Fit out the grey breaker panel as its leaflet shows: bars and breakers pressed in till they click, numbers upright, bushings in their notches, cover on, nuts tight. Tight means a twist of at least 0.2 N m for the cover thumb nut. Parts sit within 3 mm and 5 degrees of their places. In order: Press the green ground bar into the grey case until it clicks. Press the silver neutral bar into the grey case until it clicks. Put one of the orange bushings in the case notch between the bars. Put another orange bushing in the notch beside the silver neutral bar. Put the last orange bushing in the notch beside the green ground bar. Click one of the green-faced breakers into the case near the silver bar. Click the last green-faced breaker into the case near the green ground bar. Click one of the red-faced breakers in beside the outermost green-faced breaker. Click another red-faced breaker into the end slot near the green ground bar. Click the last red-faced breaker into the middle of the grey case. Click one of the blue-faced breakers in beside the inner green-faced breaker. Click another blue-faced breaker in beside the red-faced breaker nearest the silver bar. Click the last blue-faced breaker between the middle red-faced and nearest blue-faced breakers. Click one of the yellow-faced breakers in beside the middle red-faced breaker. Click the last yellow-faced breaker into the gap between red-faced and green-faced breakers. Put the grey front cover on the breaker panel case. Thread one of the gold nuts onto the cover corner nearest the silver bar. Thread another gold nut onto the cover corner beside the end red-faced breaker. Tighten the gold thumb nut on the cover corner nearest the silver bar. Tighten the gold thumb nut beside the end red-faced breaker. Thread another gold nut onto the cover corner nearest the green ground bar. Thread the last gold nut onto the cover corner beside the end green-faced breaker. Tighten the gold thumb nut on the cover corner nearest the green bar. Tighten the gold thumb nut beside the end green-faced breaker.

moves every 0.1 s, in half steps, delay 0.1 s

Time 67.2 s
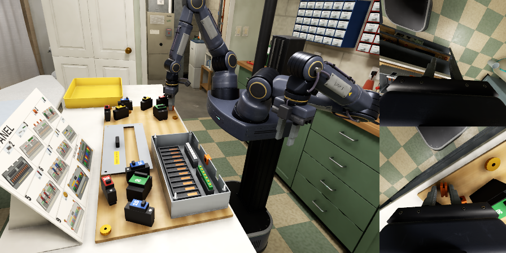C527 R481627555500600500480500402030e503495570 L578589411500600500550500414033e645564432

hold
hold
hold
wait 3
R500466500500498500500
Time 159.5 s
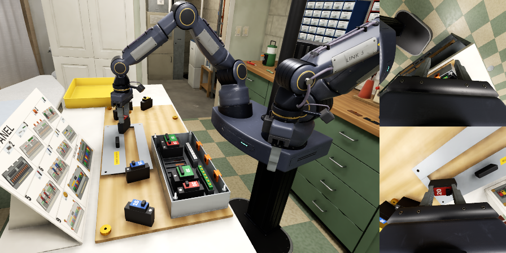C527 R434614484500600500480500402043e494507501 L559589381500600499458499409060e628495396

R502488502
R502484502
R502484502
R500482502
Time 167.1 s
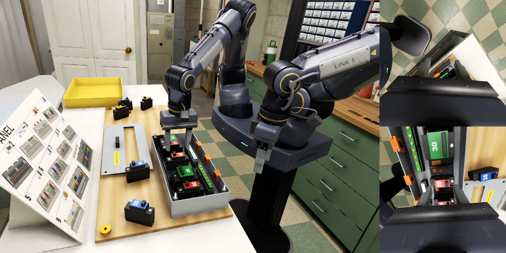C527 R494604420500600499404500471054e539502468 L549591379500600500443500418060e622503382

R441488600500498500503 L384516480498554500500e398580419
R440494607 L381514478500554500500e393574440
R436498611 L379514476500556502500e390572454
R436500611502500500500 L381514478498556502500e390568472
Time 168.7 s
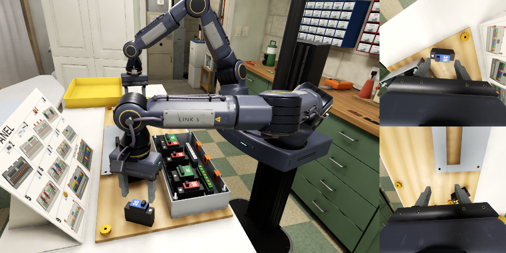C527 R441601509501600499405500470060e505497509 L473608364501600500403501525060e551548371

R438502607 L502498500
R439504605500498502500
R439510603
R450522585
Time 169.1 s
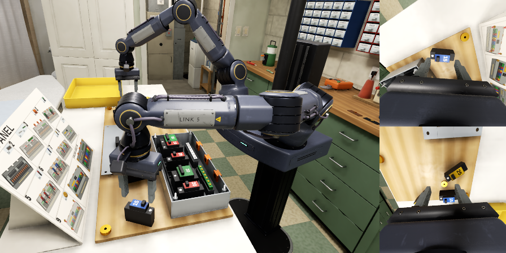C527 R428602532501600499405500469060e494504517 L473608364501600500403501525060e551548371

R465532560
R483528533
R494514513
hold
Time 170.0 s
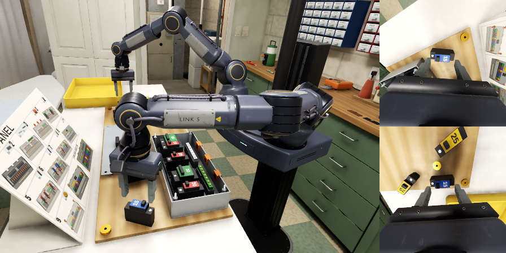C527 R419608546500600499405500469060e485513523 L473608364501600500403501525060e551548371

R504498497
R504498499
hold
hold
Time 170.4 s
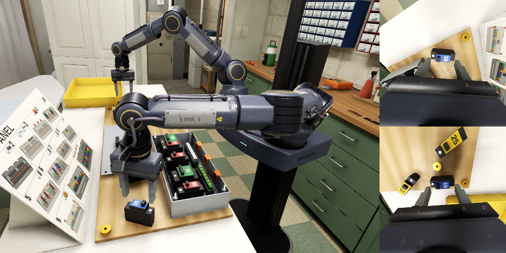C527 R420608546500600499405500469060e486513523 L473608364501600500403501525060e551548371

L504516501
L506534501498500502500
L504542499
L502534500
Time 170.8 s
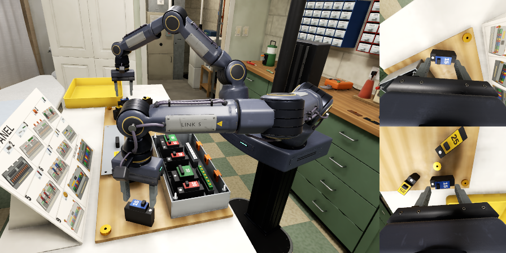C527 R420608546500600499405500469060e486513523 L474613364500600500403500525060e552550370

L502522500
hold
hold
L504498501500500500460
L504498501500500500460
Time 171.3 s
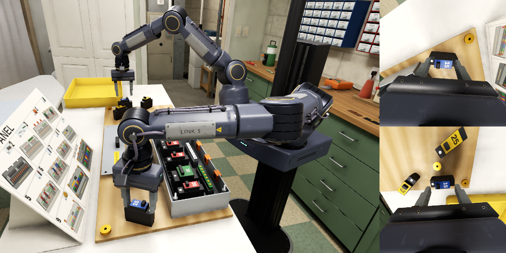C527 R420608546500600499405500469060e486513523 L473617364500600499403500525060e552552370

L502498500500500500460
hold
hold
hold
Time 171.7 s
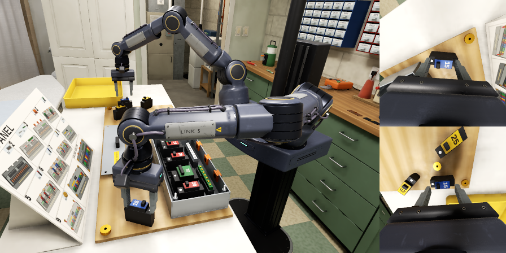C527 R420608546500600499405500469060e486513523 L473617364500600500403500525060e552552370

L504498499500500500460
L504500499500500500460
L502500500500500500490
L502500500500500500490
L502500502500500500490
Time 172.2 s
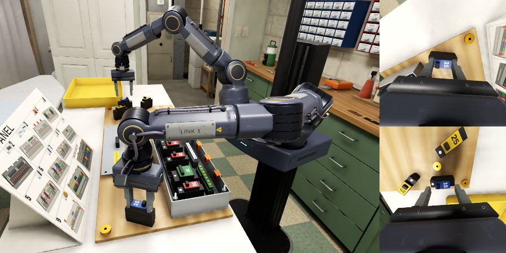C527 R420608546500600499405500469060e486513523 L473617364500600500403500525043e552552370

hold
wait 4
L504466501500496500500
L507432505500486500500
L510408515500464502500e509458505
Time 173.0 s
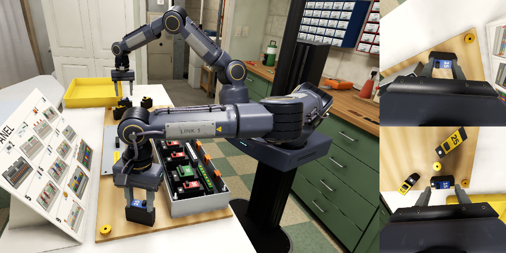C527 R420608546500600499405500469060e486513523 L474617364500600500403500524043e552550370

L516410526500438500500
L523424533502416500500
L526442538502404500500
L526460540500398500500e520464501
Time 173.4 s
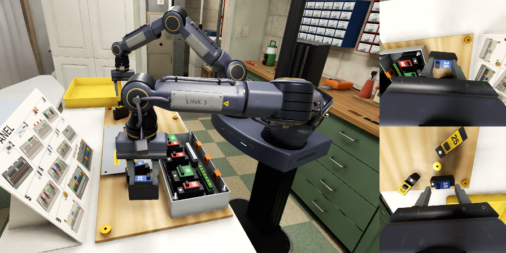C527 R420608546500600499405500469060e486513523 L476597369500600500401500483043e555540371

L527470542500396500500e518468501
L526478540502398500500e517470503
L526482540502396500500e517468505
L526488540502398500500e515470506
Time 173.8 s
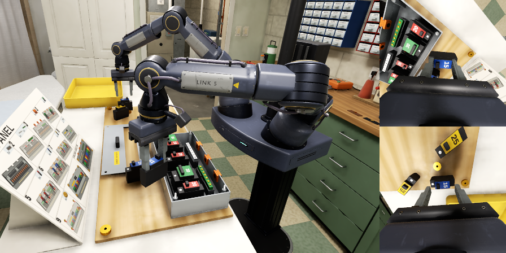C527 R420608546500600499405500469060e486513523 L482591377500600500440500420043e560532371

L526490540500396500500e516466510
L528494538500398500500e514468512
L526494540502396500500e514466514
L526496540502396500500e512468514
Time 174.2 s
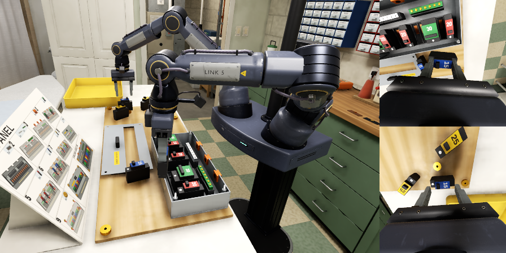C527 R420608546500600499405500469060e486513523 L487589385500600499510499401043e564524373

L526496540502396500500e513466516
L526496540500396500500e513466518
L526498540500396500500e511466521
L527500542502394500500e510466523
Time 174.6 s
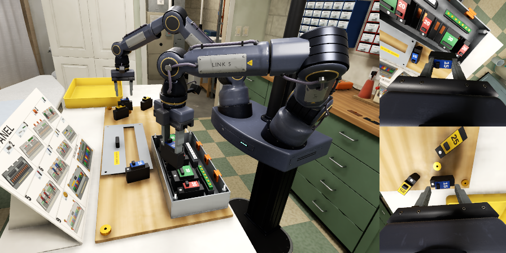C527 R420608546500600499405500469060e486513523 L492589394500600500575500434043e568517376

L526502540502398500500e510468525
L524506537500406500500e508472523
L521514531500418500500e503480520
L515526520500446500500
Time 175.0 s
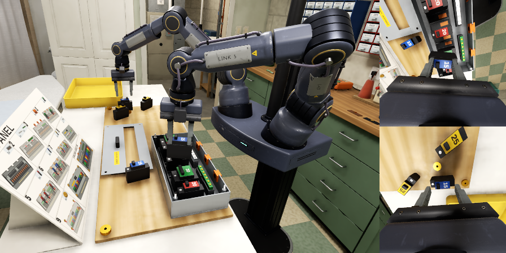C527 R420608546500600499405500469060e486513523 L497590402500600500600500502043e570510381

L510536511500472500500
L505528503
L502514500
hold
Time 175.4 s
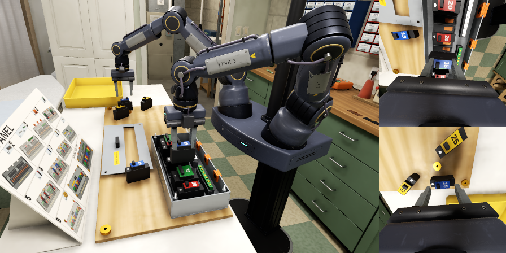C527 R420608546500600499405500469060e486513523 L499596405500600500596500528043e569509383

L504500499
hold
hold
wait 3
R502516500 L502502502500498500500
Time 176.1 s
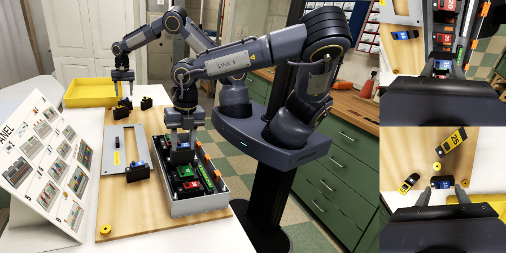C527 R420608546500600499405500469060e486513523 L499597405500600500596500528043e569509382

R502532500502502500500 L500510502
R502540502 L500526502
R504534499500502500460 L502540500
R504520499500500500460 L504544499
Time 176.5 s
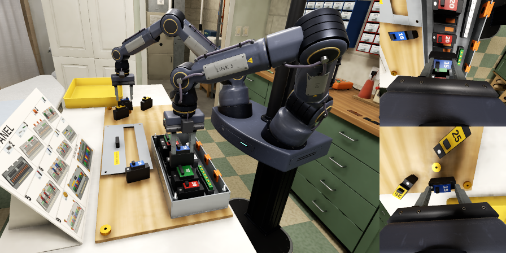C527 R420615546500600500405500470060e483516523 L499601405500600500596500529043e568510382

R502504500500500500460 L504544499e484524486
R502500500500500500460 L504544497
R502500500500500500460 L502544498
R502500500500500500490 L502534498
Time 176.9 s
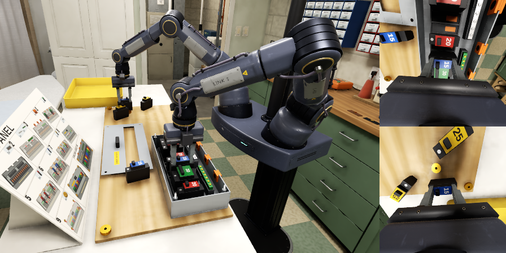C527 R420617546500600500405500470043e482517523 L499611405500600500596500529043e564515380

R502500500500500500490 L502524500
R502500500500500500490 L502520500
L502524500
L502526500
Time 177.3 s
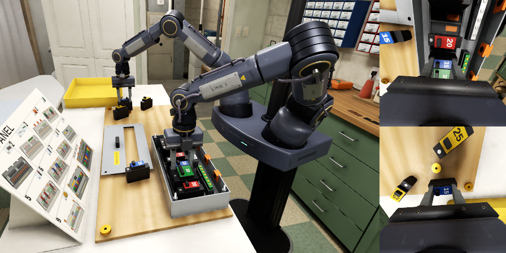C527 R420617546500600500405500470043e482517523 L499614405500600500596500529043e562516380

L502524500
L504510499
L504498499
L502494500
